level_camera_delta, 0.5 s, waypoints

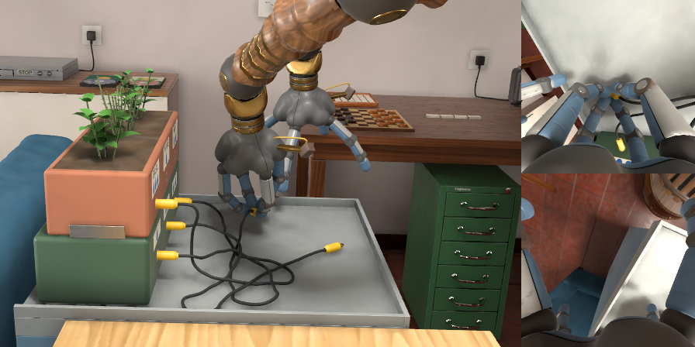R 113 428 1479, 8 98 20, -38 22 -90, 195, tips 0 -136 159, 137 0 162, 0 138 162, -139 0 162. L 7 460 1276, 10 94 31, 46 23 -86, 8, tips 0 20 179, 9 2 175, -2 -8 176, -18 -3 177. Camera 510, 1 30 96, 100 -3 0

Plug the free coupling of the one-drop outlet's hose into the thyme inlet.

R511495505500501499500t500500500i501500499m500500500r500500500 L500495499500500500492t500490494i492498495m503510494r510507495
